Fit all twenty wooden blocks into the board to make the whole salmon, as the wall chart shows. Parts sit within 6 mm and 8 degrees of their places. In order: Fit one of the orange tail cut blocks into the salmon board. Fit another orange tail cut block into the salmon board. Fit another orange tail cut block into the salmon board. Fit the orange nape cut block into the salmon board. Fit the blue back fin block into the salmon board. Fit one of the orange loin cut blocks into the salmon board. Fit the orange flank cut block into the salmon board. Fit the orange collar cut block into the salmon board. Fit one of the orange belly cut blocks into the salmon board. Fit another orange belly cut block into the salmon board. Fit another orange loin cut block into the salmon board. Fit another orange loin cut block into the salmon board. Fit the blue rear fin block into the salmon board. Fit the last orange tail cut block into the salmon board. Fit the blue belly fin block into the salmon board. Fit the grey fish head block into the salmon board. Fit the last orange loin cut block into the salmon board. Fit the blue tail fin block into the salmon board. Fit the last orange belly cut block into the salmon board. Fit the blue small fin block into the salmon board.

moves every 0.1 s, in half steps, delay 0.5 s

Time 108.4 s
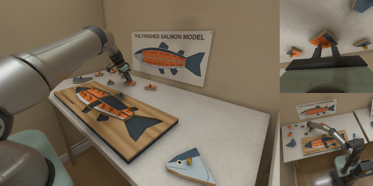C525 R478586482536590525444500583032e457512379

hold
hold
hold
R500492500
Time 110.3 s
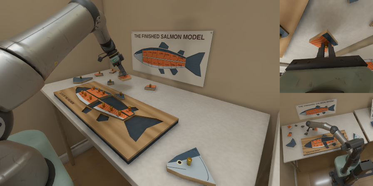C525 R472569460544590500501499600012e454492373

R475500414500570502500
R475500414498568502500
R476502420498566502500
R479504429500560502500
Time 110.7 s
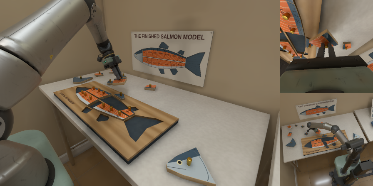C525 R467569441538590478551499586012e453485369

R485512448500544500500
R492522469500526500500
R496526487500512502500
R499520496
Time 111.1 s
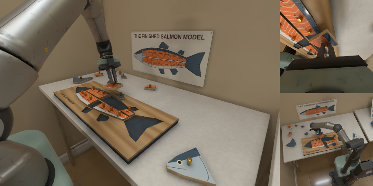C525 R461569422521590462587500548012e455477363

R500514502500500500500
R500510502
R500508500
R500506500
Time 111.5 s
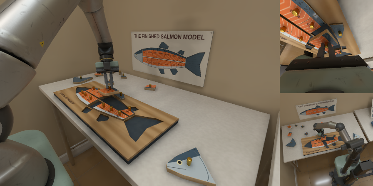C525 R458572411508590457599500517012e457472359

R500504500
hold
hold
hold
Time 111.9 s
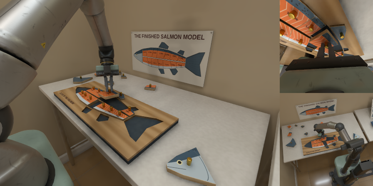C525 R458575410507590457599500515012e457473360

R500502500
R500504498
R500506498
R500508500
R500510500
R500510500
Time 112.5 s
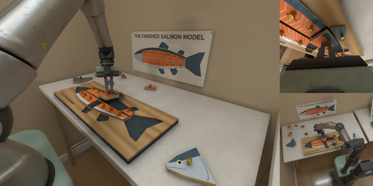C525 R458576410507590457599500515012e457474360

R500510500
R500510500
R500508500
R500508500
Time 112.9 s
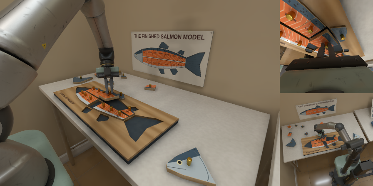C525 R458578410507590457599500515012e457474360

R498510502
R497508504
R498504502
hold
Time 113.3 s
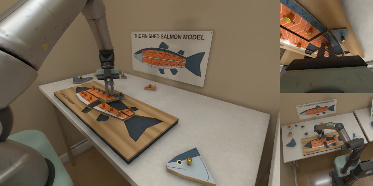C525 R458580410507590457599500515012e458475361

hold
R500502500500500500512
hold
hold
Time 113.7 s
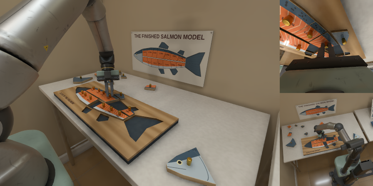C525 R458582410507590457599500516012e457476362

hold
R500496500
R500490500
R500476500
R500458500e504482484
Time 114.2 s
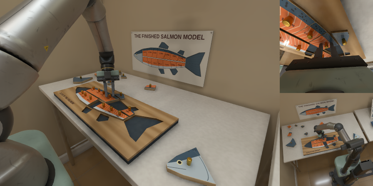C525 R457582410507590457599500516024e457477362

R500454500
R500464500
R498480500
R500492500
hold
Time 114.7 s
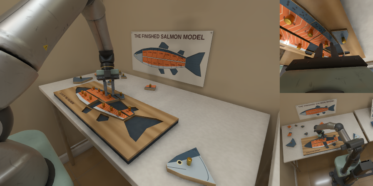C525 R457580411507590457599500515024e457475361

hold
B500500503
B500501511
B500503523
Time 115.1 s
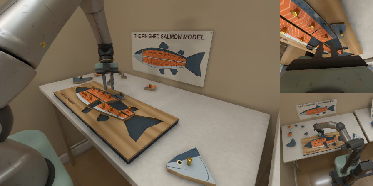C525 R457572410507590457599500516024e457472358

B500505535
B500506546
B501508556
B501509564
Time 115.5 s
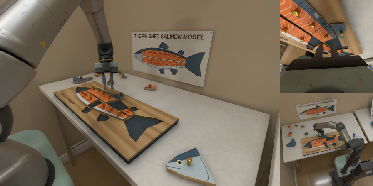C525 R457572411507590457599500516024e457472358

R500500502 B501509570
B502509574
B503510575
B503510575
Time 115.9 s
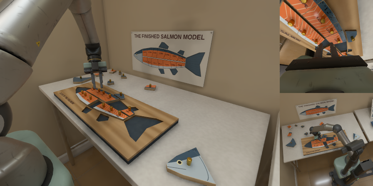C525 R440572415512590458596500528024e448472362

B503509574
B504508569
B504508563
B504507555
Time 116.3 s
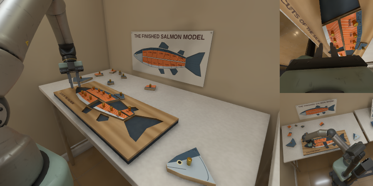C525 R408572418521590461588500548024e428472369

B503505546
B502503535
B502502524
B501501511
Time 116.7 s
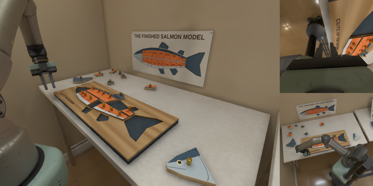C525 R377572415529590467575500566024e407472371

hold
hold
R505500505500504500508 B500500500
R516500514502508502500
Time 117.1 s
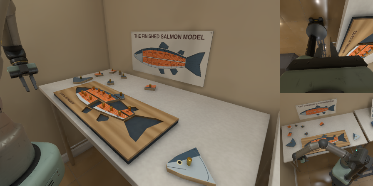C525 R359572410533590471566500575024e393472370

R540500534505518505500
R562500551507530507500
R580500565509540507500
R587500572511544508500
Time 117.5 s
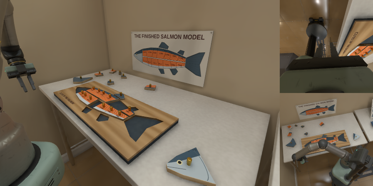C525 R358572410533590471566500575025e391472370

R591500577511544508500
R593500577511546508500
R593500577513546506500
R591500577516544504500
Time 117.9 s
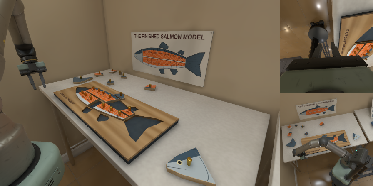C525 R368572419524592470578500563032e397472372

R591502577514544502500
R593500577514546500500
R591500577514546500500
R591500577516544500500
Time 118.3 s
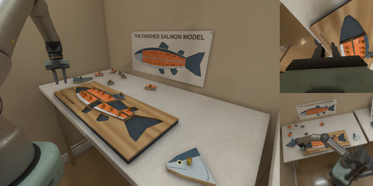C525 R388571435509596472595500532032e409473376

R593502577514544498500
R591500577515546496500
R589500576515546494500
R587502572513542494500
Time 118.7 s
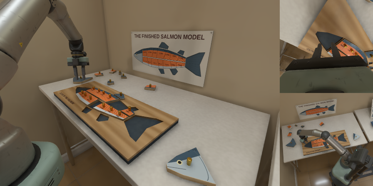C525 R408571452500598481600500498032e418478380

R573506560511536495500
R554512546509528495500
R531514526504516497500
R513518512
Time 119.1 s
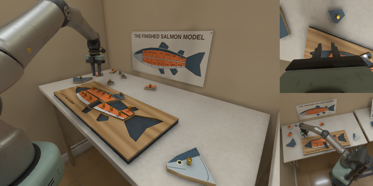C525 R428571469497600492593500464032e426488385

R503510504
hold
hold
hold
